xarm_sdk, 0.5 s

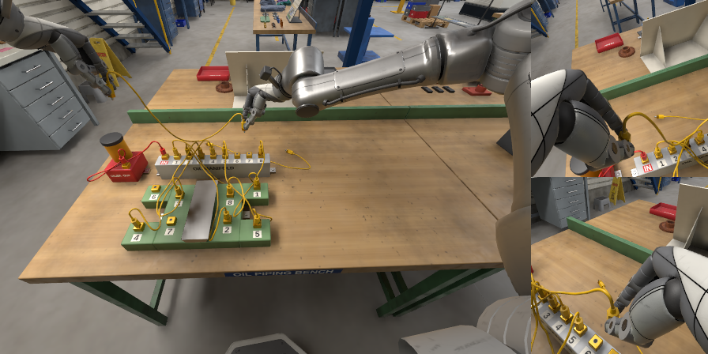R 691 -36 195, -12 50 -86, 97 23 0, 1, tips 16 38 134, 17 63 136, 7 49 68, -11 47 60. L 652 267 340, -1 -33 -94, -100 5 0, 2, tips 16 -38 134, 17 -62 136, 7 -49 68, -11 -47 60. Base. Head -9 46. Camera 136 -11 535, 69 -11 -72, -15 -99 0
right.set_servo_cartesian([691.4, -36.3, 195.2, 180.0, -30.7, 103.3])
right.set_gripper_position(12)
right.move_thumb(16.5, 38.2, 134.4)
right.move_index(16.9, 62.5, 136.1)
right.move_middle(7.1, 49.2, 67.5)
right.move_ring(-10.8, 46.9, 59.5)
left.set_servo_cartesian([652.2, 266.9, 340.1, -179.9, -19.4, -92.7])
left.set_gripper_position(13)
left.move_thumb(16.4, -37.8, 134.5)
left.move_index(17.0, -62.0, 136.2)
left.move_middle(7.5, -49.2, 67.7)
left.move_ring(-11.0, -46.7, 60.4)
base.move(0.0, 0.0, 0.0)
head.move(-8.7, 45.9)

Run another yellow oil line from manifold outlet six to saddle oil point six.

right.set_servo_cartesian([692.5, -35.3, 148.1, 179.9, -30.9, 103.3])
right.set_gripper_position(0)
right.move_thumb(18.5, 56.4, 127.6)
right.move_index(20.0, 43.3, 128.8)
right.move_middle(7.1, 49.2, 67.7)
right.move_ring(-10.7, 46.9, 59.5)
left.set_servo_cartesian([653.2, 267.0, 340.7, -180.1, -31.0, -92.3])
left.set_gripper_position(0)
left.move_thumb(18.3, -57.3, 127.6)
left.move_index(20.0, -42.7, 128.1)
left.move_middle(7.4, -49.2, 67.8)
left.move_ring(-10.9, -45.9, 60.1)
base.move(-0.1, -0.1, 0.0)
